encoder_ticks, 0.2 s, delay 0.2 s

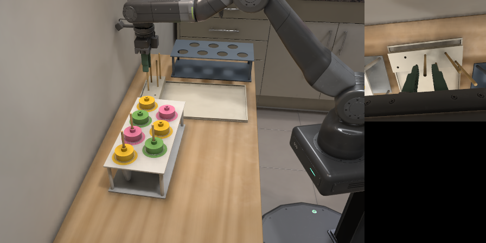R joints 26 56 40 0 83 -10, 644 -363 136, 0 0 -100, -29 -96 0, 24. Torso joints 451. Base. Camera 695 778 737, -12 -79 -60, -99 16 -1
2349,2688,2505,2050,2997,1939,24,451,0,0,2048

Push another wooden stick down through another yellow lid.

2349,2689,2505,2050,2998,1940,0,451,0,0,2048
